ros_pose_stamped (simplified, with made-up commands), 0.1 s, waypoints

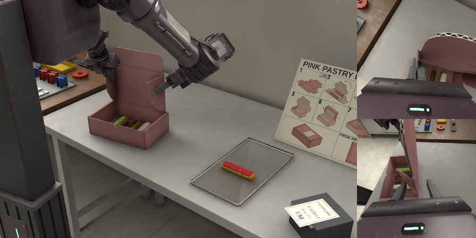R 502 -80 172, -2 77 -63, 100 2 -2, 54. L 476 129 182, 48 9 -88, 17 -99 -1, 2. Base. Camera -761 -818 836, 77 41 -48, 46 -89 -2
right_pose: {position: {x: 0.5019, y: -0.0805, z: 0.1722}, orientation: {x: -0.636, y: -0.641, z: -0.296, w: 0.311}}
right_gripper: {position: 0.0539}
left_pose: {position: {x: 0.4756, y: 0.1285, z: 0.1820}, orientation: {x: -0.965, y: -0.082, z: -0.248, w: 0.024}}
left_gripper: {position: 0.0022}
base: {forward: 0.0000, left: 0.0000, turn_left: 0.000}

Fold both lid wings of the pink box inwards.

right_pose: {position: {x: 0.5018, y: -0.0782, z: 0.1722}, orientation: {x: -0.640, y: -0.637, z: -0.299, w: 0.307}}
right_gripper: {position: 0.0479}
left_pose: {position: {x: 0.4734, y: 0.1254, z: 0.1821}, orientation: {x: -0.966, y: -0.078, z: -0.247, w: 0.023}}
left_gripper: {position: 0.0035}
base: {forward: 0.0000, left: 0.0000, turn_left: -0.001}
